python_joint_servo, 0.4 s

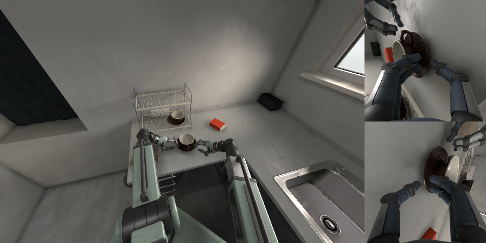R joints -23 83 88 47 -65 -74, 532 207 51, 7 74 -66, 9 66 75, 18, tips 0 -18 145, 12 17 146, -12 17 147. L joints 48 82 11 48 -87 -93, 462 358 50, 53 -54 -66, -53 40 -75, 18, tips 0 18 146, 12 -17 147, -12 -17 147. Torso joints 556. Camera 32 44 745, 65 38 -66, 51 -86 0
right.servo_j([-0.396, 1.448, 0.088, 0.821, -1.128, -1.300])
right.gripper.move(0.018)
right.move_thumb(0.000, -0.018, 0.145)
right.move_index(0.012, 0.017, 0.146)
right.move_middle(-0.012, 0.017, 0.147)
left.servo_j([0.842, 1.423, 0.011, 0.846, -1.521, -1.623])
left.gripper.move(0.018)
left.move_thumb(0.000, 0.018, 0.146)
left.move_index(0.012, -0.017, 0.147)
left.move_middle(-0.012, -0.017, 0.147)
torso.move(0.556)

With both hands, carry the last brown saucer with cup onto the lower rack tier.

right.servo_j([-0.404, 1.404, 0.093, 0.908, -1.081, -1.363])
right.move_thumb(0.000, -0.017, 0.145)
right.move_index(0.012, 0.016, 0.147)
right.move_middle(-0.012, 0.018, 0.146)
left.servo_j([0.840, 1.366, 0.013, 0.929, -1.487, -1.672])
left.move_middle(-0.012, -0.016, 0.147)
